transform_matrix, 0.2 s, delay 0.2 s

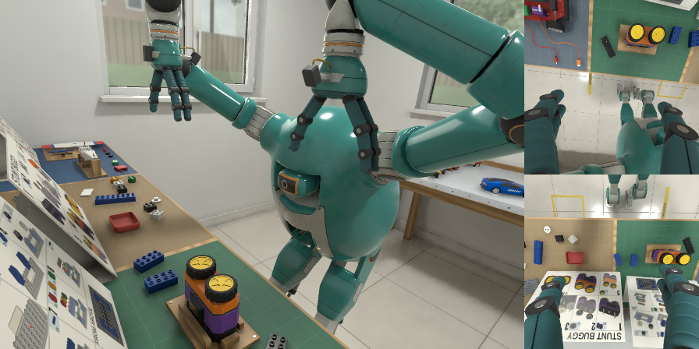R 463 -142 1168, 0 0 -100, 0 100 0, 126, tips 0 -75 146, 12 74 147, -12 74 147. L 367 244 1144, 1 1 -100, 0 -100 -1, 126, tips 0 75 145, 12 -74 147, -12 -74 147. Base. Camera 779 523 1255, -65 -69 -31, -74 67 6
right matrix: -1.000 -0.001 -0.001 0.463 -0.001 1.000 0.000 -0.142 0.001 0.000 -1.000 1.168; gripper: 0.126; thumb: 0.000 -0.075 0.146; index: 0.012 0.074 0.147; middle: -0.012 0.074 0.147
left matrix: 1.000 0.000 0.007 0.367 0.000 -1.000 0.006 0.244 0.007 -0.006 -1.000 1.144; gripper: 0.126; thumb: 0.000 0.075 0.145; index: 0.012 -0.074 0.147; middle: -0.012 -0.074 0.147
base: 0.000 0.000 0.000

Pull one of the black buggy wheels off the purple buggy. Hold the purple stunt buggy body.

right matrix: -1.000 -0.001 -0.001 0.462 -0.001 1.000 0.001 -0.143 0.001 0.001 -1.000 1.168
left matrix: 1.000 0.000 0.008 0.366 0.000 -1.000 0.007 0.243 0.008 -0.007 -1.000 1.144
base: 0.029 0.036 -0.042
